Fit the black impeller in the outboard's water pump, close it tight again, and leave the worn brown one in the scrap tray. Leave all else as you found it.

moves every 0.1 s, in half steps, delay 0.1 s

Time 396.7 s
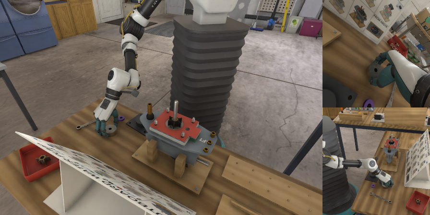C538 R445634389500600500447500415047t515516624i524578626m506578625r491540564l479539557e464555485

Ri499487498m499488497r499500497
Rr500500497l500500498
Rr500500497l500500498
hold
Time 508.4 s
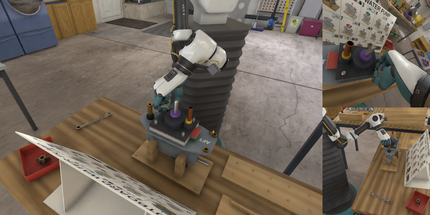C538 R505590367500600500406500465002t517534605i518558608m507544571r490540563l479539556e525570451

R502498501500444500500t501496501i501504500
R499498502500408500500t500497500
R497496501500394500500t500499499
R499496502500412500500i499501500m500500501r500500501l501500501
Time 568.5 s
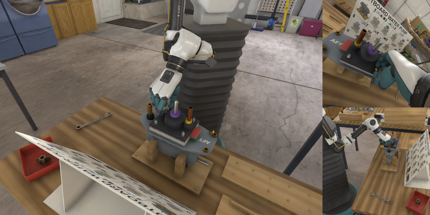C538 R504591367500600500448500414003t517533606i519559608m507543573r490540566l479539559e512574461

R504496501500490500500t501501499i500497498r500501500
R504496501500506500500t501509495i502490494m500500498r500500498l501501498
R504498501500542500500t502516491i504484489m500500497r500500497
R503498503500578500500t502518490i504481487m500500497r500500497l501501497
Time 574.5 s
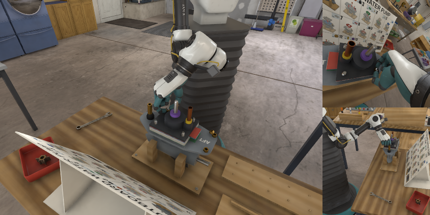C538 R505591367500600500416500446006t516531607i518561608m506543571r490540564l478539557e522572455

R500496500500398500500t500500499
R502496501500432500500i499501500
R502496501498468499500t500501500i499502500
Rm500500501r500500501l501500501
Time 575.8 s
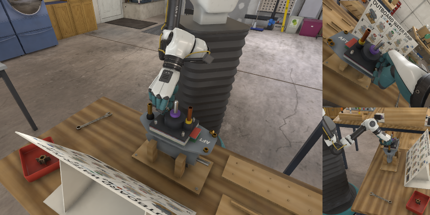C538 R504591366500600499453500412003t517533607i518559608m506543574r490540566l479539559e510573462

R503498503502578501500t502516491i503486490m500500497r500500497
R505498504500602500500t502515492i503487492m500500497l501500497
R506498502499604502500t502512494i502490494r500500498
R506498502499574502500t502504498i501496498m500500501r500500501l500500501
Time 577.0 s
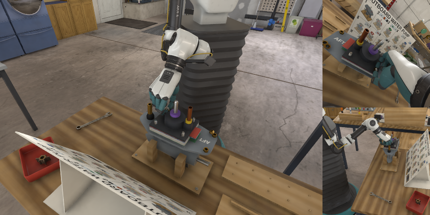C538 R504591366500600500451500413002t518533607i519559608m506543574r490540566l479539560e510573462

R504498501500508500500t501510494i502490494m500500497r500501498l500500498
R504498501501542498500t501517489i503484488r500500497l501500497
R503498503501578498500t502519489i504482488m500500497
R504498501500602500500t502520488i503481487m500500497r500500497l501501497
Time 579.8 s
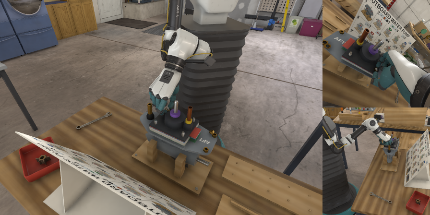C538 R504591367500600500448500414007t517531606i518561607m507543571r490540564l479540557e511574461

Rt500500501
Rr500500501l500500501
hold
R500494500
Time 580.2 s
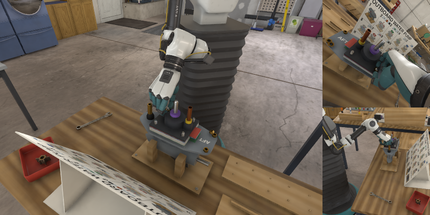C538 R505591366500600500451500413007t517531607i518563608m507543573r490540565l478540558e511574462

R500478500
R503456499r500500501l501500501
R504430489501502503500m500500501
R506412477501506503500
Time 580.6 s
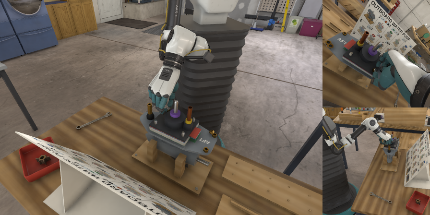C538 R504586366500600500451500413008t517531607i518563608m507543573r490540566l479539559e511573458

R508398465
R511394462500506500500
R509408469500506500500
R507428479
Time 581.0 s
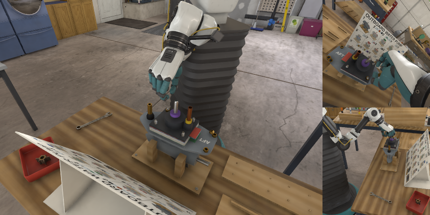C538 R505568360499600500448500415008t517531607i518563608m507543574r490540566l479539559e515567443

R505460491
hold
hold
R501496503
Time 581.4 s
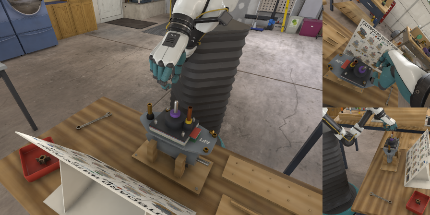C538 R506561357499600500446500416008t517531607i518563608m507543574r490540566l479539559e517565439

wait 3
R504496501
hold
hold
R503496503
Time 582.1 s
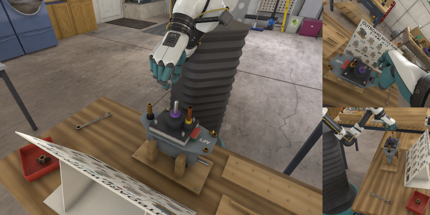C538 R506561357499600500446500416008t517531607i518563608m507543574r490540566l479539559e517565439

hold
hold
B499498505
B496494518
B492487536
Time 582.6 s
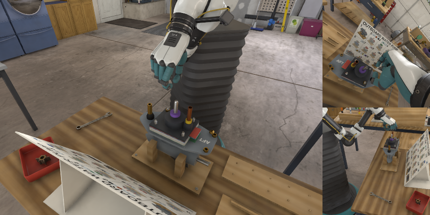C538 R508561357499600500448500415008t517531607i518563608m507543574r490540566l479539559e517565438

B488481553
B486478562
B486478563
B487480557
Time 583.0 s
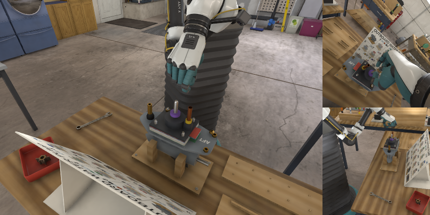C538 R521561353500600500463500407008t517531607i518563608m507543574r490540566l479539559e517565435

B490484544
B495491526
hold
hold
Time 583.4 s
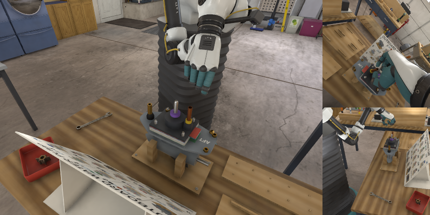C538 R528561352500600500471500404008t517531607i518563608m507543574r490540566l479539559e519565433

hold
hold
hold
hold
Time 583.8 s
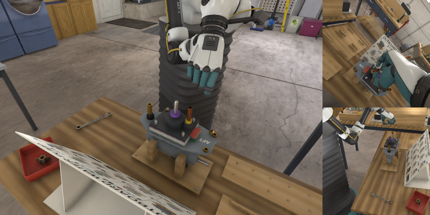C538 R529561351499600500471500404008t517531607i518563608m507543574r490540566l479539559e518565432

hold
hold
hold
hold
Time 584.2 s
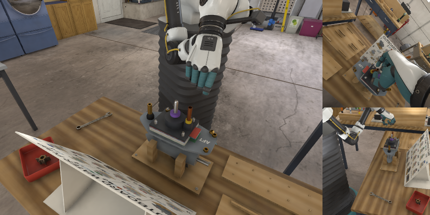C538 R529561351499600500471500404008t517531607i518563608m507543574r490540566l479539559e518565432

hold
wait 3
R502512488503512499500t500498500i499502500
R505528472503526497500
R507552454506542496500
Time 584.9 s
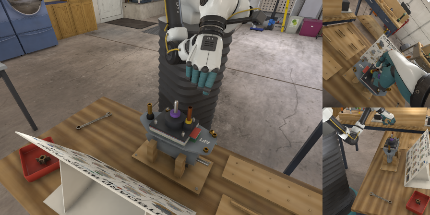C538 R529563350500600501467501406009t517530607i518564608m507543574r490540566l479539559e519564431

R509568442504554495500
R510580436503560497500
R508586439500562500500
R504586451497560503500
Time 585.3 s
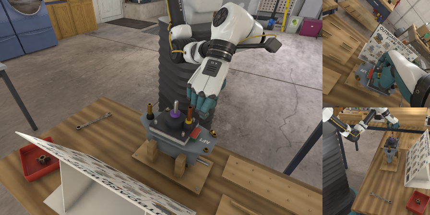C538 R530576339504600504437505423010t517529607i517565608m507543574r490540566l479539559e525559426

R502582465495554507500
R499566478495540507500
R499548491496524505500
R501526498497512503500
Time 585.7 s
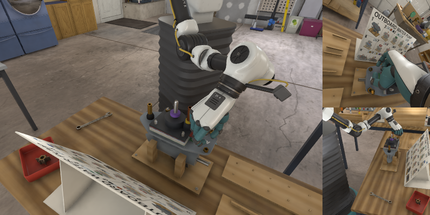C538 R531590332501600501417501445010t517529607i517565608m507543574r490540566l479539559e529555422

hold
hold
hold
hold
hold
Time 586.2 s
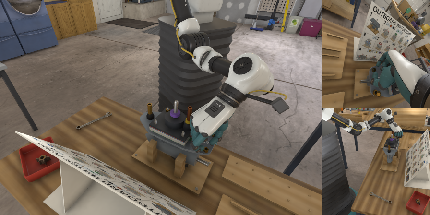C538 R530594331500600500414500449010t517529607i517565608m507543574r490540566l479539559e530554422

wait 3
R499504502500506500500
R499512502500510500500
R500516500
R500514500
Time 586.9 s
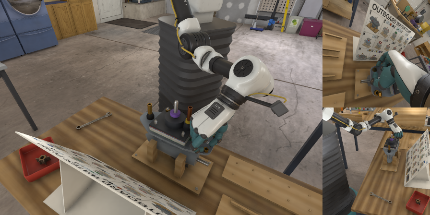C538 R530596331500600500412500453010t517529607i517565608m507543574r490540566l479539559e530553421

hold
R499500502t501505500i501495500
hold
Rt500504500i500495500
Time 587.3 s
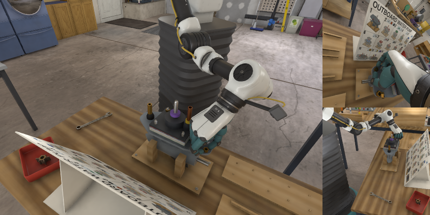C538 R530597331500600500412500453005t518532607i518562608m507543574r490540566l479539559e530553421

Ri500495500
Rt500501500i501495500
Rt500498499i500500499
Rt500501498i500499499m500500498r500501498l500500499
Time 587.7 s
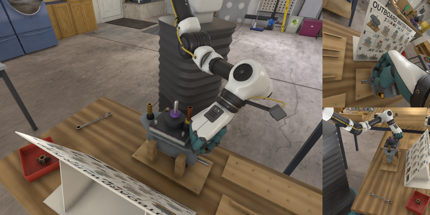C538 R530597331500600500412500453003t518533607i519558608m507543574r490540566l479539559e530553421

Ri500498499m500500497r500500497l500500497
Rt500503499m500500497r500500497
Ri501497499m500500497r500500497l501500498
Rt501503499i501496499m500500497r500500497l501501498
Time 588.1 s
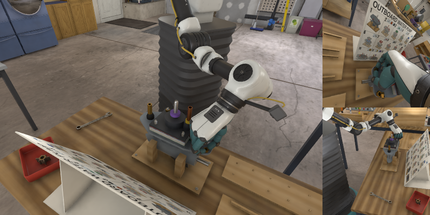C538 R530597331500600500412500453002t517534606i519558607m507543570r490540563l479540556e530553421

Rm500500497r500500497l500501498
Rm500500497r500500497l500500498
Rt500503499m500500497r500501498l500500498
R501494503
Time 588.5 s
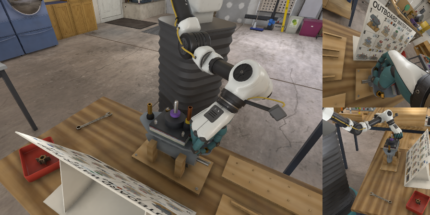C538 R530597331500600500412500453002t518534606i519558607m507543566r490540559l479540554e530553421

R501488503m500501498r500501499l500501498
R501482503
R501476503r500501499
R501480503
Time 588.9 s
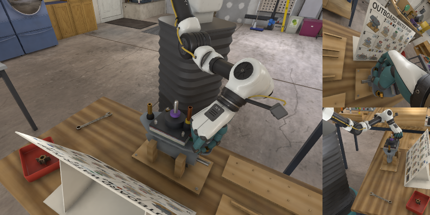C538 R530595331500600500412500453002t518534606i519558608m507544565r490541558l478541552e530553420

R501486503
hold
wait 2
R499500504
R499504504
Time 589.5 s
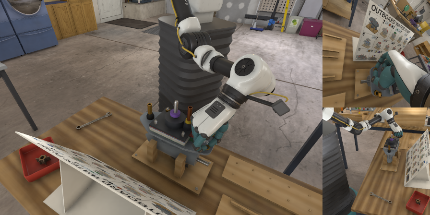C538 R530594331500600500412500453002t518534606i519558608m507544565r490542558l478541552e530553420

R498508506
R501508504
R501506504
hold
